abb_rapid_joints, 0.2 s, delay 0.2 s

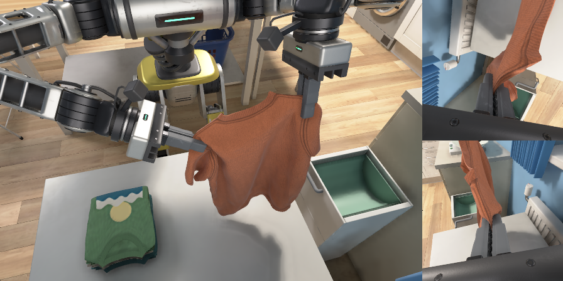R joints 105 53 -106 115 -43 20 -56, 452 -26 1048, 25 89 -37, 96 -19 19, 2. L joints 115 40 -84 100 96 -99 151, 469 161 1113, 33 1 -94, -94 -1 -33, 3. Torso joints 360. Base. Camera 748 -79 1439, -60 15 -79, 24 97 1
T_ROB_R: MoveAbsJ [105.1,53.2,-105.7,114.7,-42.5,20.4,-56.3], vmax, fine, tool0;
T_ROB_R: g_MoveTo 2.4;
T_ROB_L: MoveAbsJ [114.7,39.9,-84.1,99.9,95.6,-99.1,151.2], vmax, fine, tool0;
T_ROB_L: g_MoveTo 2.7;
Set_torso [360.1];
Set_base [0.0,0.0,0.0];

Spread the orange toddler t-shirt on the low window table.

T_ROB_R: MoveAbsJ [118.3,48.2,-110.6,111.1,-46.5,32.7,-47.7], vmax, fine, tool0;
T_ROB_R: g_MoveTo 0.0;
T_ROB_L: MoveAbsJ [114.7,42.6,-83.3,102.7,95.9,-99.1,148.6], vmax, fine, tool0;
T_ROB_L: g_MoveTo 3.8;
Set_base [-0.2,0.0,0.0];
